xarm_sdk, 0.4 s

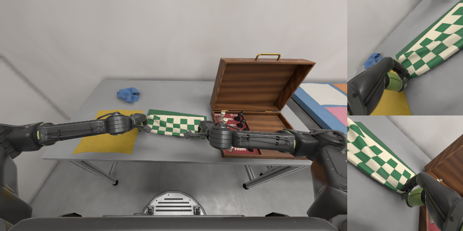R 411 -142 17, 7 -1 -100, 100 -5 7, 0, tips 15 43 123, 23 54 124, 6 54 124, -10 43 56, -22 42 51. L 456 160 15, 7 -1 -100, -98 21 -7, 0, tips 16 -42 123, 23 -55 125, 5 -53 123, -10 -42 56, -22 -42 51. Base. Head 0 49. Camera 100 0 531, 66 0 -75, 0 -100 0
right.set_servo_cartesian([411.1, -142.1, 16.8, 175.9, 0.2, 87.4])
right.set_gripper_position(0)
right.move_thumb(15.5, 42.9, 122.5)
right.move_index(23.4, 54.4, 124.4)
right.move_middle(6.2, 53.9, 123.8)
right.move_ring(-9.8, 42.8, 56.2)
right.move_little(-22.0, 41.7, 50.9)
left.set_servo_cartesian([456.2, 160.1, 14.9, -176.3, 0.3, -101.9])
left.set_gripper_position(0)
left.move_thumb(15.7, -42.4, 122.5)
left.move_index(23.2, -55.0, 124.7)
left.move_middle(5.1, -52.7, 123.4)
left.move_ring(-10.1, -42.4, 56.0)
left.move_little(-21.8, -41.7, 51.0)
base.move(0.0, 0.0, 0.0)
head.move(-0.1, 48.7)

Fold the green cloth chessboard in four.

right.set_servo_cartesian([417.4, -143.0, 28.9, 175.9, 0.2, 87.4])
right.set_gripper_position(4)
right.move_thumb(17.4, 57.8, 116.3)
right.move_index(22.0, 47.1, 121.5)
right.move_middle(5.3, 46.9, 120.1)
right.move_ring(-9.8, 43.0, 56.1)
right.move_little(-21.7, 41.7, 50.7)
left.set_servo_cartesian([459.8, 160.6, 27.6, -176.3, 0.3, -101.3])
left.move_thumb(17.5, -57.3, 115.9)
left.move_index(22.0, -47.1, 121.6)
left.move_middle(5.1, -46.6, 120.2)
left.move_ring(-10.7, -42.7, 55.5)
left.move_little(-21.3, -41.2, 51.2)
base.move(0.2, -0.1, 0.0)
